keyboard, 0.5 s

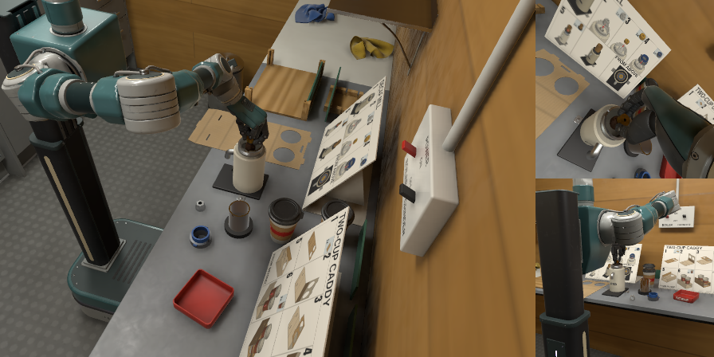R 12 721 849, -1 100 -1, 98 1 -22, 15, tips 16 31 124, 23 60 126, 5 62 125, -10 42 56, -22 42 51. Base. Camera 912, 6 72 69, 100 -8 0

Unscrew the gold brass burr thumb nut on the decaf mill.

> a1 f1 s1 q45 x14 thumb -2 0 1
